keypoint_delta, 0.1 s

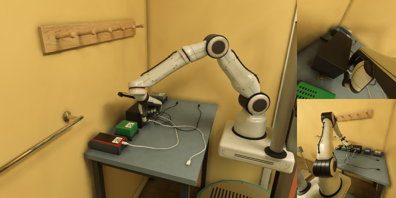R -14 581 1150, 3 100 4, 46 -5 89, 1, tips 21 51 154, 25 83 157, 9 64 89, -14 61 80, -31 59 72. Base. Camera 620, -1 36 93, 100 2 0

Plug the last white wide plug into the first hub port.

R497500501502500503498500496t507527485i506473483m500500500r500500500l501500500 B500500500
